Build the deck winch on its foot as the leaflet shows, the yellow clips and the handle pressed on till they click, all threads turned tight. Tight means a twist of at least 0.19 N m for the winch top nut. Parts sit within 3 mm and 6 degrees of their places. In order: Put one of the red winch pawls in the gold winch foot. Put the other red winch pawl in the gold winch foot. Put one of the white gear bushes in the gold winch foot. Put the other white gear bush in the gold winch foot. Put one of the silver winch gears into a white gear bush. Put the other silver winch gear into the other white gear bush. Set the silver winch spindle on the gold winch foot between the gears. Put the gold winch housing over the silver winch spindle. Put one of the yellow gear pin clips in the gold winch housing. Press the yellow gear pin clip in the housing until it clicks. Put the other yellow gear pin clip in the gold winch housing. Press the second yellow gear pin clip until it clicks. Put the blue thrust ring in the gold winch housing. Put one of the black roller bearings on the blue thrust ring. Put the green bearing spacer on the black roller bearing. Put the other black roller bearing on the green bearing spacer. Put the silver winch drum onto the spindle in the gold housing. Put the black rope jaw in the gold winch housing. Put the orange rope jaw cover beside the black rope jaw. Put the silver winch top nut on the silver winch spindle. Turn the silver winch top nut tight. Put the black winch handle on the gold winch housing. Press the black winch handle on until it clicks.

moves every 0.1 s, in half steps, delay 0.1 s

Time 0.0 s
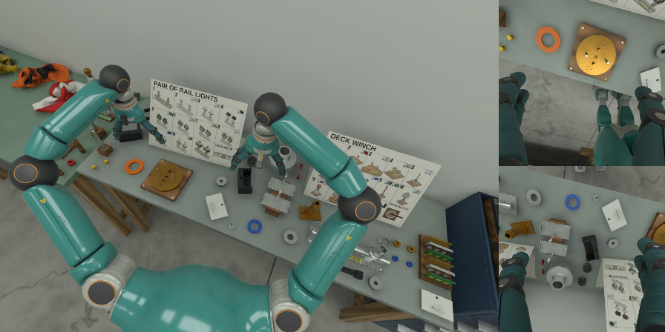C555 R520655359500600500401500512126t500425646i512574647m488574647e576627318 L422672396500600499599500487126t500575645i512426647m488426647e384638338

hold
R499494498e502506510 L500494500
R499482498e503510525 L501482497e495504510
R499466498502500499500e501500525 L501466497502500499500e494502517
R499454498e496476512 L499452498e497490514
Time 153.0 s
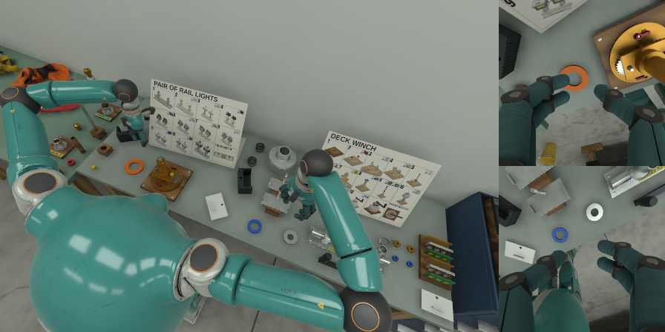C555 R549674337500600500568500427038t500472646i512527647m488526646e564628264 L408701416494600494571500429029t500524646i512477647m488478646e340644401

L414538500500426500500
L415538496500426500500
L416540492500426500500
L415540488500426500500
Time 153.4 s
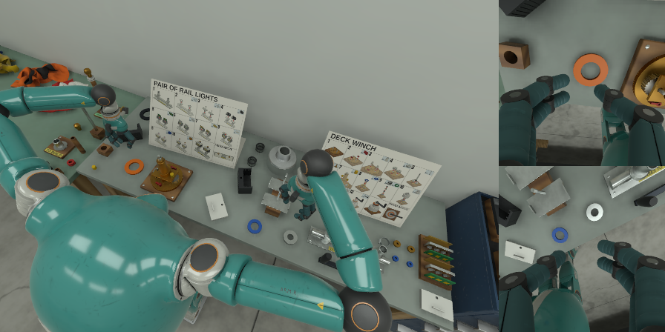C555 R549674337500600500568500427038t500472646i512527647m488526646e564628264 L389709416498600492597500477029t500524646i512477647m488478646e325642389

L416540484500426500500
L418540482500426498500
L418542480500430498500
L419542476500436500500
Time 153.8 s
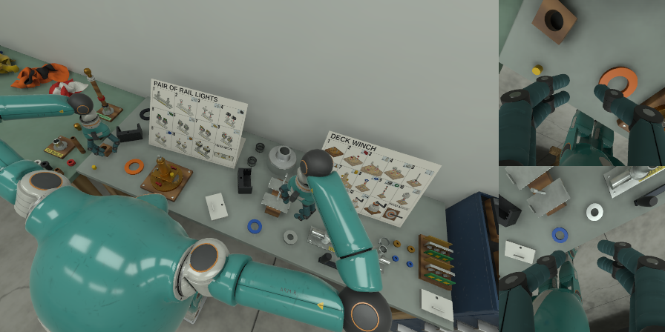C555 R549674337500600500568500427038t500472646i512527647m488526646e564628264 L372718413503600492595500532029t500524646i512477647m488478646e315636374

L425540475500454500500
L439532480500478500500
L458522486
hold
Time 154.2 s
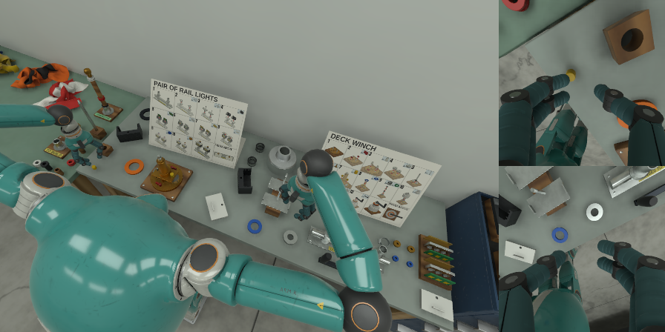C555 R549674337500600500568500427038t500472646i512527647m488526646e564628264 L356726408506600494579499562029t500524646i512477647m488478646e311630363

hold
L500500500
L500500500
L500506500t500499500i500501500
L500518498t500495499i500504499m500503500
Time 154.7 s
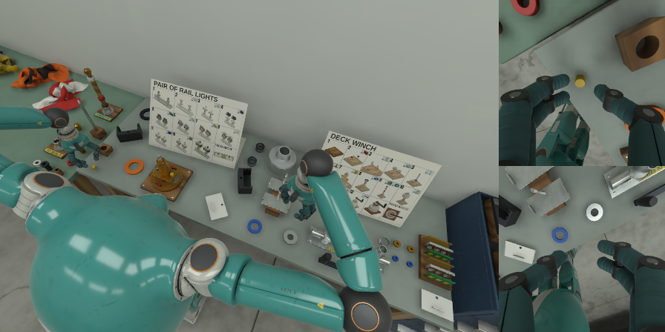C555 R549674337500600500568500427038t500472646i512527647m488526646e564628264 L354727407506600494579499562029t500524646i512477647m488478646e311629362

L499528496t500499500i500501500m500500501
L500530498t500496499i500503499m500503499
L500528500t500499500i500502500m500502500
L500524500t500498500
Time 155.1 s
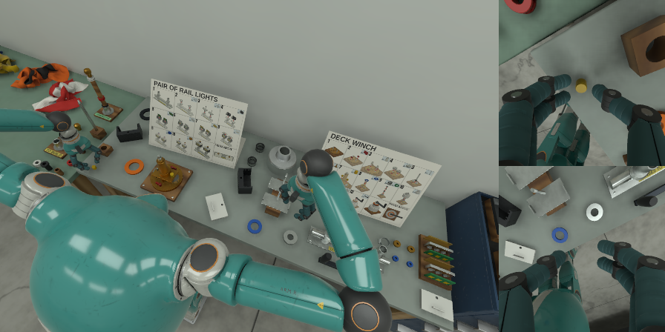C555 R549674337500600500568500427038t500472646i512527647m488526646e564628265 L354732406506600494579499562025t500521645i512479646m488479647e311631364

L500516500t500496499i500503499m500504499
Lt500499500i500501500m500501500
Lt500501501i500500501
Li500499501
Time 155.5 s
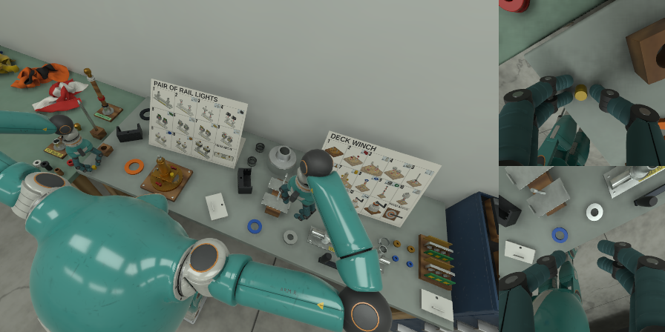C555 R549674337500600500568500427038t500472646i512527647m488526646e564628265 L354735407505600494579500562021t500519645i512482646m488481646e311633366

hold
Lt500497501m500502501
Lt500497500
Lt500496500
Lt500495499m500503499
Lm500504499
hold
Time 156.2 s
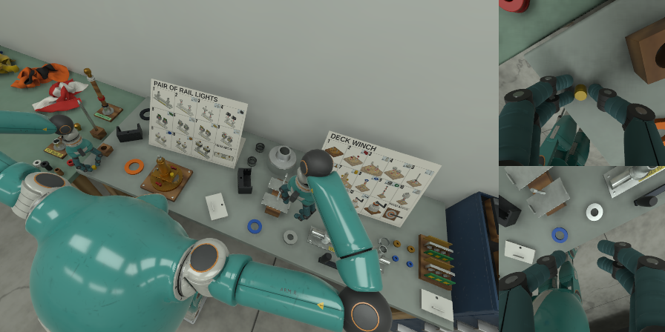C555 R549674337500600500568500427038t500472646i512527647m488526646e564628265 L354735407505600494579500562016t500516646i512482646m488483647e311633366

Lt500499500m500503500
Lm500503500
hold
hold
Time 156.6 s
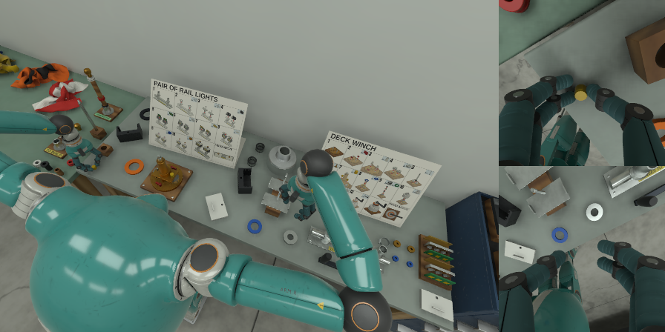C555 R549674337500600500568500427038t500472646i512527647m488526646e564628265 L354735407505600494579500562013t500514646i512482646m488486647e311633366

L498484500t500500499
L498470500
L500474500t500499499
hold
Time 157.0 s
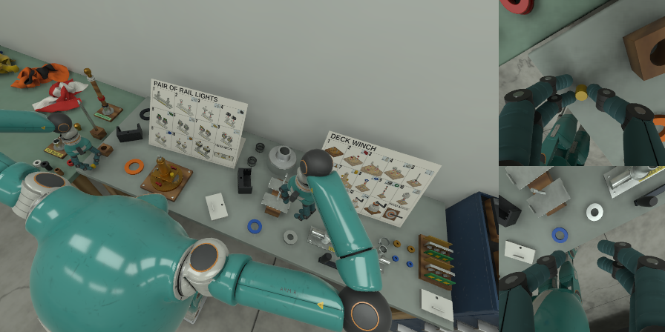C555 R549674337500600500568500427038t500472646i512527647m488526646e564628265 L353732407505600494579499562014t500515645i512481647m488486647e311631364

hold
hold
hold
L527494497500498500500
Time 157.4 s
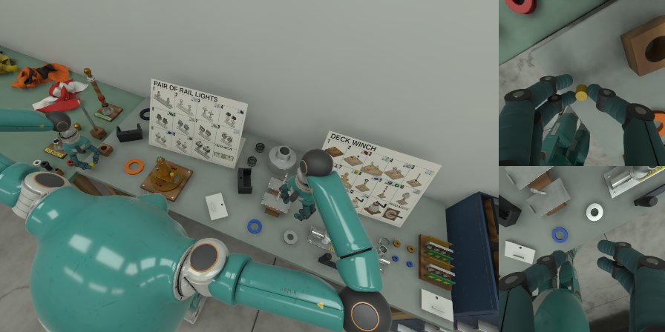C555 R549674337500600500568500427038t500472646i512527647m488526646e564628265 L353731407505600494579500562014t500515645i512481647m488487647e311630363

L558486493498496500500
L585480490498496502500
L600478489498494502500
L606476488498494502500
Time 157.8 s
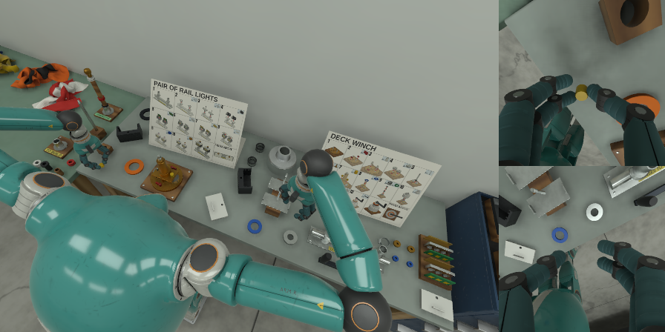C555 R549674337500600500568500427038t500472646i512527647m488526646e564628265 L367728405505600493577500564014t500515645i512481647m488487647e312633368

L608476488498494500500e534534568
L608474488498494500500
L610474489498492500500
L609476486496492501500
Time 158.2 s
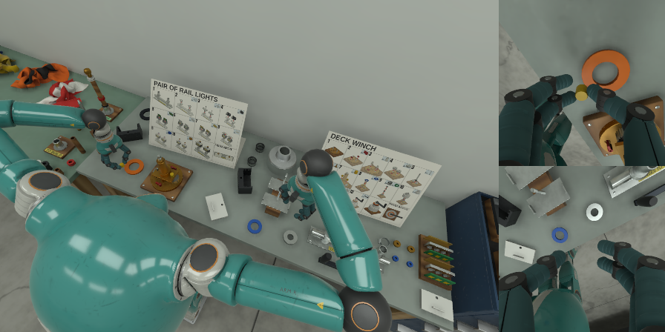C555 R549674337500600500568500427038t500472646i512527647m488526646e564628265 L390722403505600492574502567014t500515645i512481647m488487647e319641382

L609476486496494501500
L606476488498494500500
L602476487498494500500
L583480490e576510547
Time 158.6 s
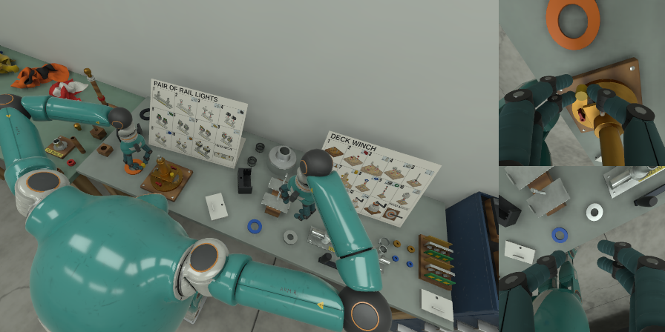C555 R549674337500600500568500427038t500472646i512527647m488526646e564628265 L413717400505599491571503571014t500515645i512481647m488487647e335649398

L563486492e559502532
L533494496500498498500
hold
hold
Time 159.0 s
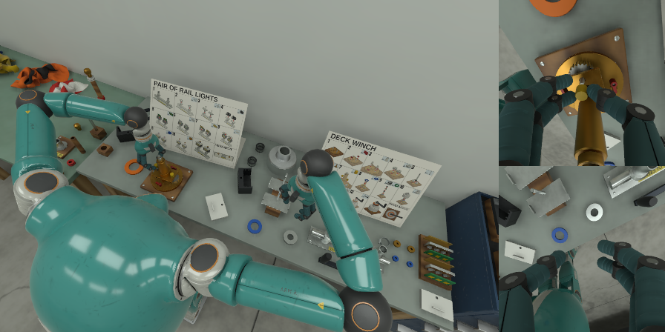C555 R550674337500600500568500427038t500472646i512527647m488526646e564628264 L424715399505599490569504572014t500515645i512481647m488487647e348650406

hold
L500508500
L500514498500500502500
L498516498
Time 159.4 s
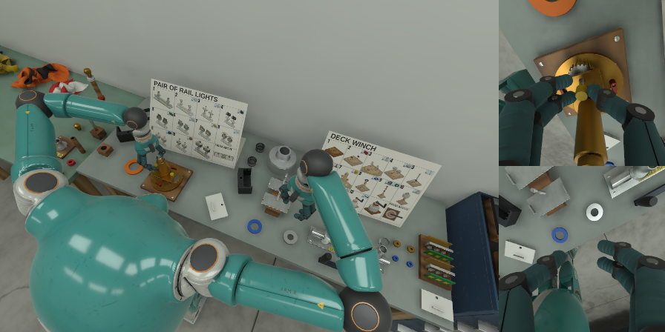C555 R549674337500600500568500427038t500472646i512527647m488526646e564628265 L424716399506599490569503572014t500515645i512481647m488487647e347651406

L498514500
L500512500
L500508500
hold
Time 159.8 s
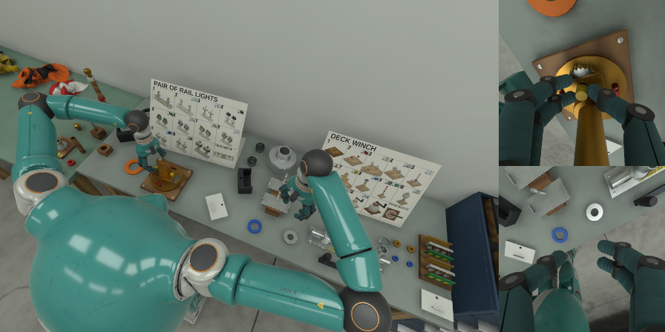C555 R549674337500600500568500427038t500472646i512527647m488526646e564628264 L424719399505599490569504572014t500515645i512481647m488487647e348652406

hold
hold
L500504500
L500506500
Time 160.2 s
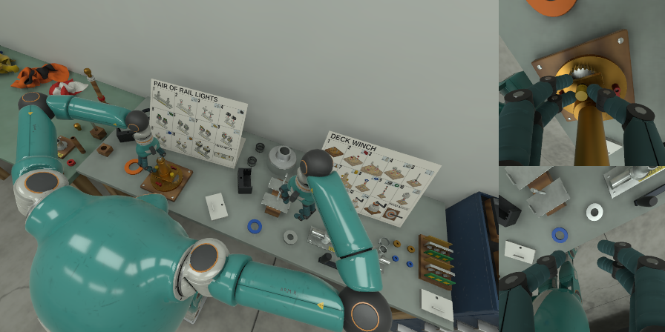C555 R549674337500600500568500427038t500472646i512527647m488526646e564628264 L424719399505599490569504572014t500515645i512481647m488487647e348652406

L500506500
L500504500
L500504500
hold
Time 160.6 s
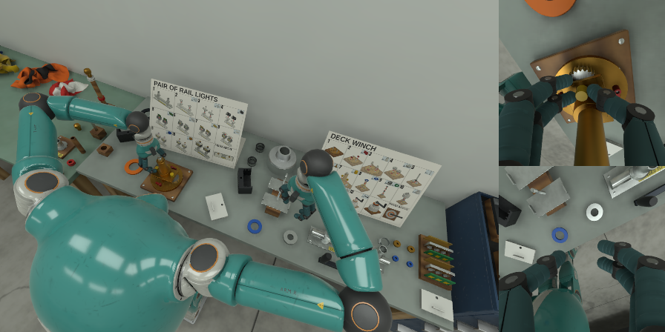C555 R549674337500600500568500427038t500472646i512527647m488526646e564628264 L424720399505599490569504572014t500515645i512481647m488487647e348653406

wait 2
Lt500499500m500501500
Lt500501500m500501500
Lt500502500i500498500m500498500
Lt500503500i500497500m500497500
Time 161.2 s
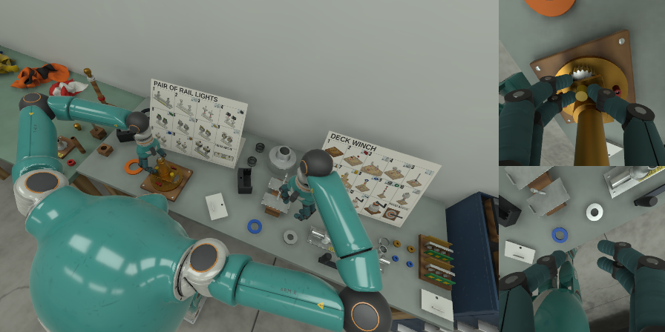C555 R549674337500600500568500427038t500472646i512527647m488526646e564628264 L424720399505599490569504572014t500515645i512481647m488486647e348653406

Lt500504500i500495500m500495500
Lt500505500i500497500m500493500
Li500501500m500495500
Li500502500
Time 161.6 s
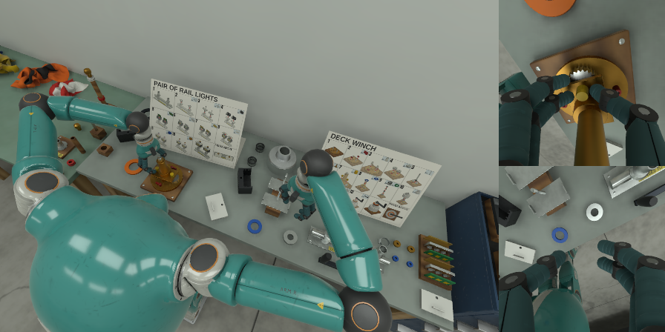C555 R549674337500600500568500427038t500472646i512527647m488526646e564628265 L424720399505599490569504572023t500519645i512477647m488482647e348653406

L498490498502500500500
L494474491504502499500t500501500
L491472482507502497500
L486484475
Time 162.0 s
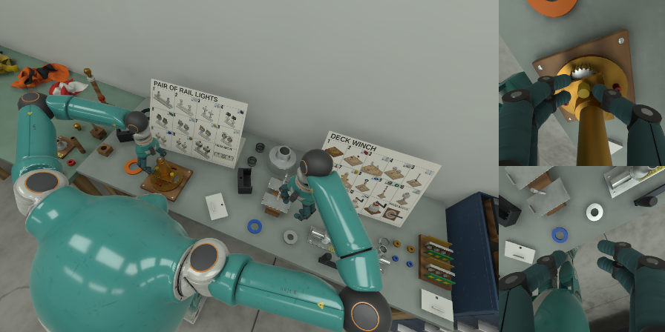C555 R549674337500600500568500427038t500472646i512527647m488526646e564628265 L424718398505599491570503572025t500521645i512479647m488479647e347652406

L488498477504500499500
L494508487
L500512498
L502512500
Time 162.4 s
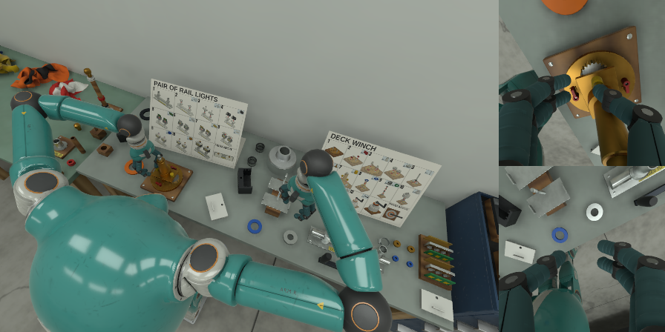C555 R549674337500600500568500427038t500472646i512527647m488526646e564628264 L421716394506600495570499571026t500522645i512479647m488479647e345651405

L500514500
L498516500
L498520498
L498522498t500503502
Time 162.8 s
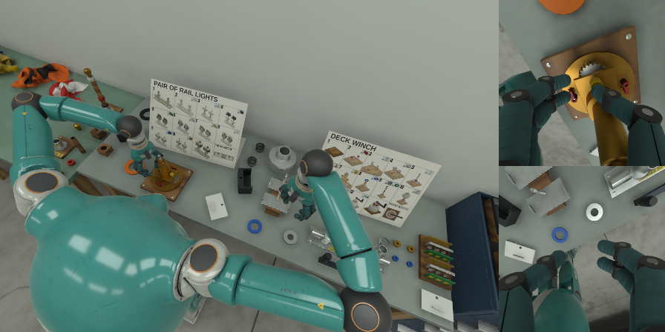C555 R549674337500600500568500427038t500472646i512527647m488526646e564628265 L422717394507600496570498572024t500520644i512479647m488479647e345651405

L496526497t500504503
L495528495t500506504
L495530495t500507504
Lt500508505
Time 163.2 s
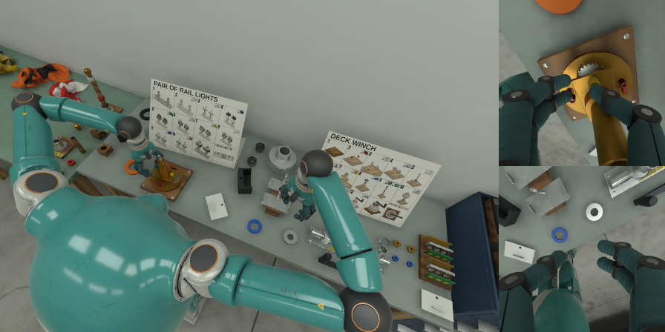C555 R549675337500600500568500427038t500472646i512527647m488526646e564628265 L422718394508600497570496571022t500518643i512479647m488479647e344651404

L493524495t500509505
L493514495t500511506
L495506495t500511505
L496496497t500510504
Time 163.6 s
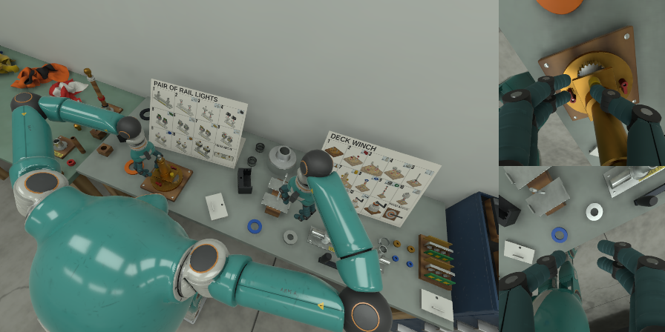C555 R549675337500600500568500427038t500472646i512527647m488526646e564628265 L422717394508600497570497571023t500519644i512479647m488479647e344651404

L500488500t500509503
L502484502t500507502
L500484500t500497499
Lt500494497
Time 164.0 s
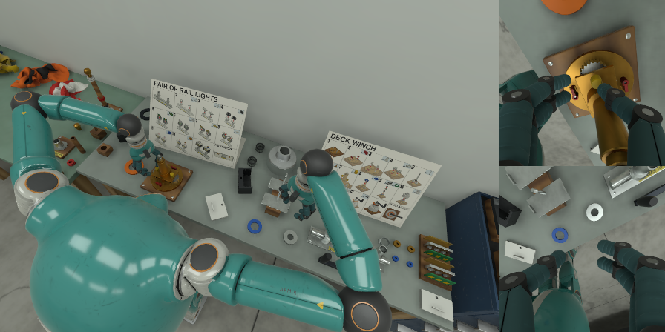C555 R549674337500600500568500427038t500472646i512527647m488526646e564628264 L422715394506600495570499571033t500529648i512479647m488479647e345650405

Lt500494497
Lt500496498
hold
hold
R489526504500498500500t500496500i500504500m500504500 L483486505500508500500
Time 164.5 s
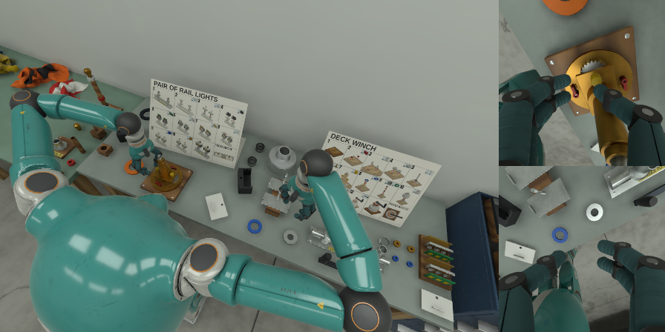C555 R549674337500600500568500427038t500472646i512527647m488526646e564628264 L422714394506600495570499572026t500522646i512479647m488479647e344650404

R478554508500496500500t500488500i500512500m500513500 L468474510500514502500
R468576510500492500500t500484500i500516500m500516500 L474478507
R463590511500490500500m500513500 L485490503500506500500
R461600511500490500500 L469476510502516500500
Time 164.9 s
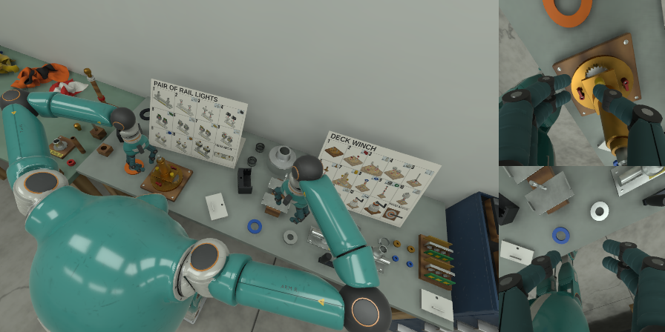C555 R545684338500600500571500429056t500462646i512536647m488536647e565629266 L417710395505600494574500567026t500522645i512479647m488479647e340647402

R459600512500490500500 L444454518504528503500e451460460
R457598512502490500500 L427440521504534503500e443454446
R457600510502490500500 L424440522504536503500e440458440
R461598511500490500500 L424440522504536503500
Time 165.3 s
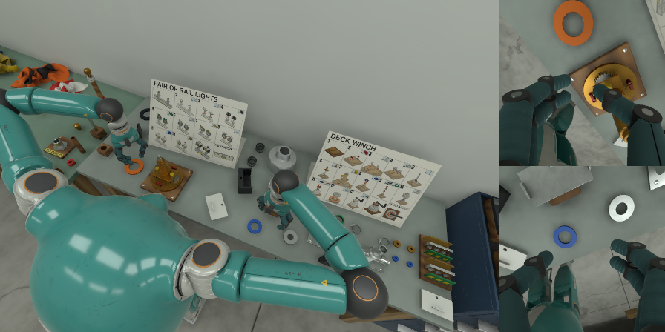C555 R537705341500600500576500435070t500456646i512543647m488543647e568633274 L407701398503600496585499553026t500522645i512479647m488479647e331640394

R463592511500490500500 L426438522504536503500
R468578508 L424438522504536503500
R477556506502496500500 L424438522504538503500
R487530504 L427440521504536501500
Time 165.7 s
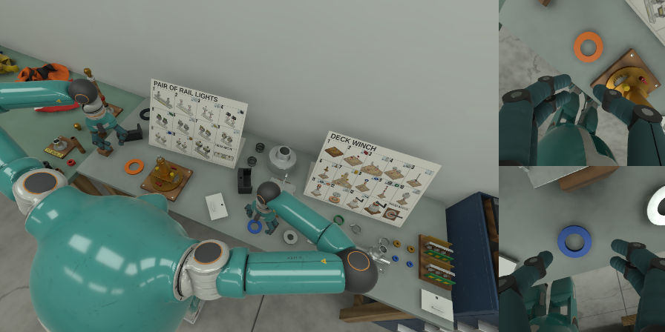C555 R529725343500600500580500440070t500456646i512543647m488543647e571643286 L390688403501600498596500529026t500522645i512479647m488479647e320632380

L433446520504532501500
L444456518504522501500
L459468512
L478482508500502502500
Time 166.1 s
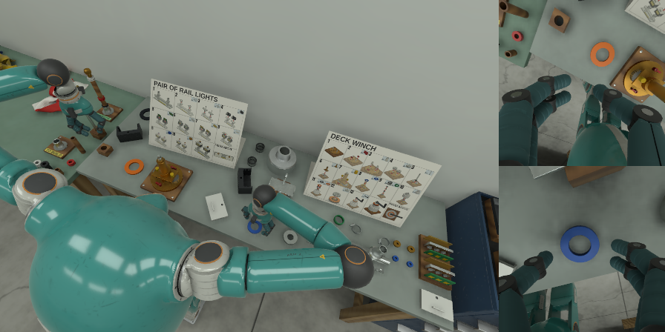C555 R527728343500600500580500440070t500456646i512543647m488543647e572645288 L376676407501600501600499507026t500522645i512479647m488479647e313628367

hold
hold
hold
hold
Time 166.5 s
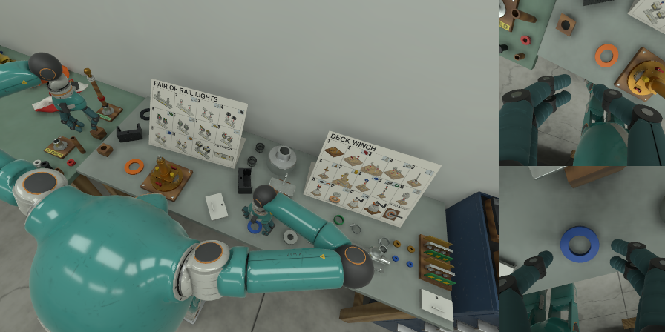C555 R527728344500600500580500440070t500456646i512543647m488543647e572645288 L373674408500600500600500506026t500522645i512479647m488479647e313628366

hold
R498512502498500498500t500501500i500499500m500499500e502502513
R495522503t500504500i500497500m500497500
R495528503t500501500i500499500m500499500
R498528500t500504500i500497500m500497500
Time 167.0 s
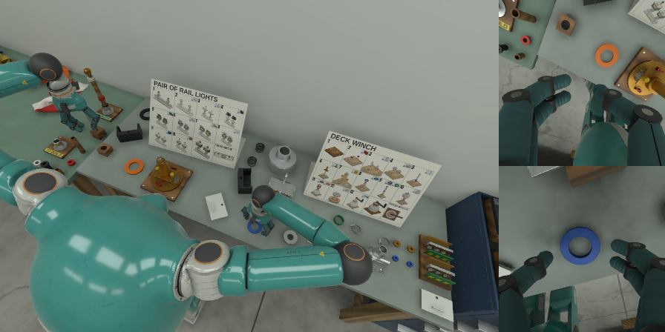C555 R527731344501600500580499440068t500457646i512542647m488542647e572646290 L373674408500600500600500506026t500522645i512479647m488479647e313628366

R498524498t500502500
R500516500t500503500i500497500m500497500
R500510500t500501500i500500499m500499500
Ri500499500
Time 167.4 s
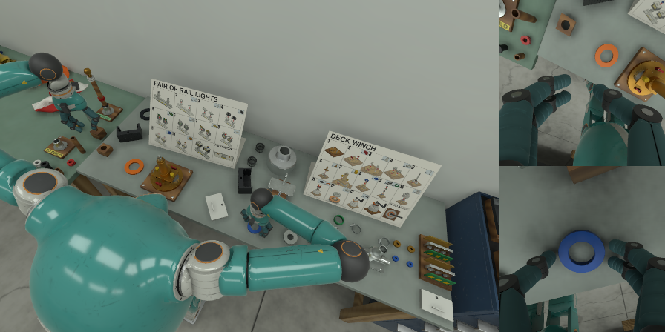C555 R526736344501600500580499440063t500460646i512540647m488540647e572649292 L373674408500600501600500506026t500522645i512479647m488479647e313628366

Rm500499500
R500504500498500500500 L500500500
hold
hold
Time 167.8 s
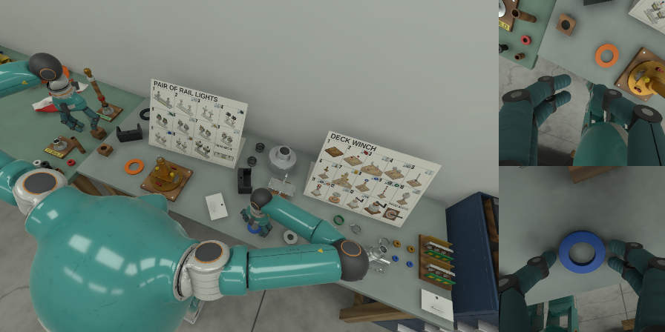C555 R526736344501600499580499440062t500460645i512539647m488539646e572649292 L373674408500600500600500506026t500522645i512479647m488479647e313628366

Rt500504500i500496500m500496500
R502502500t500505500i500495500m500495500
hold
Rt500505500i500495500m500495500
Rt500505500i500495500m500495500
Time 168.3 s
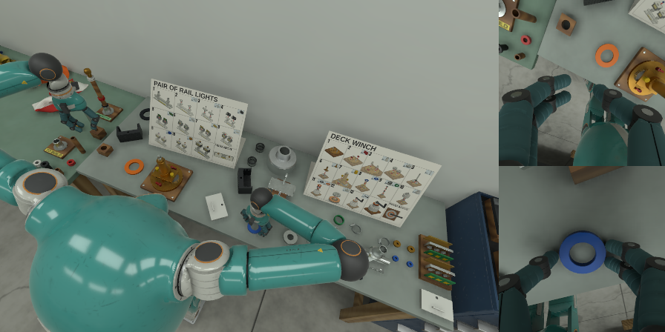C555 R526735344501600499580499440055t500463646i512536647m488535647e572649292 L373674408500600500600500506026t500522645i512479647m488479647e313628366

Rt500505500i500495500m500495500
Rt500505500i500495500m500495500
Rt500502500i500499500m500499500
Rt500505499i500498499m500498499
hold
Ri500497499m500497499
Rm500497500
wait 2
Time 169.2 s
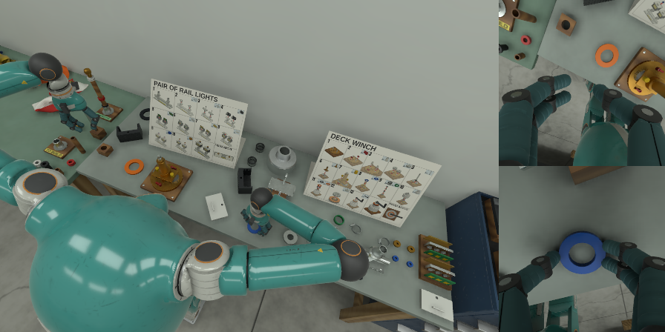C555 R526736344501600499580499440050t500465645i512532646m488532646e572649292 L373674408500600501600500506026t500522645i512479647m488479647e313628366

R500496498
R500488498t500504500i500498500m500498500
R500480500t500503500
R500476500
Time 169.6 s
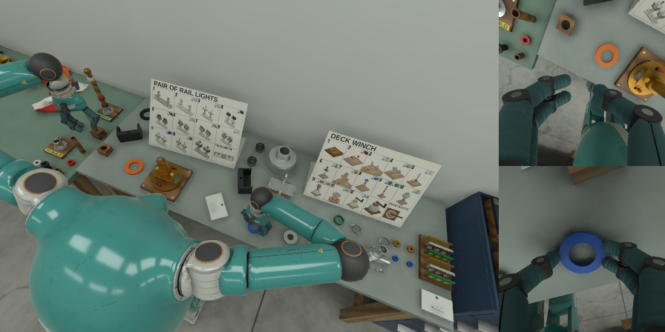C555 R526734344501600499580499440050t500465646i512533646m488532647e572649292 L373674408500600501600500506026t500522645i512479647m488479647e313628366

R500484500
hold
hold
R479490512500494500500i500498500
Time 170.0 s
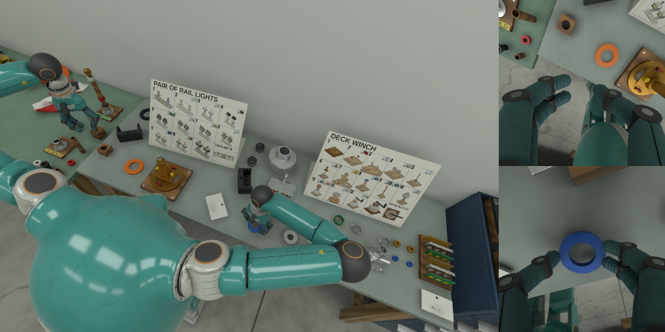C555 R526731344501600499580498440050t500465646i512533647m488532647e572647291 L373674408500600501600500506026t500522645i512479647m488479647e313628366

R455476524500488500500m500498500
R434466536500480500500
R423460542500474500500e484506593
R416458547500470502500e476500603
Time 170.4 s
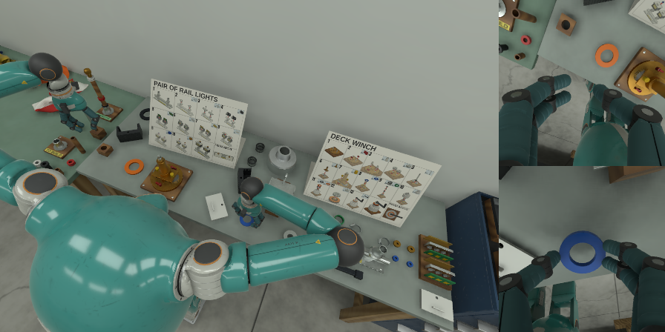C555 R516726350501600499586498450050t500465646i512533647m488532647e571649300 L373674408500600501600500506026t500522645i512479647m488479647e313628366

R414456546500470502500t500502500
R412456546500470502500
R414456546500470502500
R414456546498470502500
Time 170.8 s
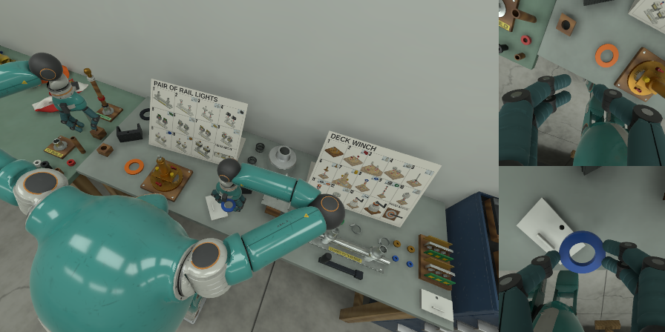C555 R498716359501600499596499470051t500465646i512533647m488532647e565649322 L373674408500600501600500506026t500522645i512479647m488479647e313628366

R414456546500470500500
R414456545500470500500e431478582
R414456545500470502500
R414456546500470502500
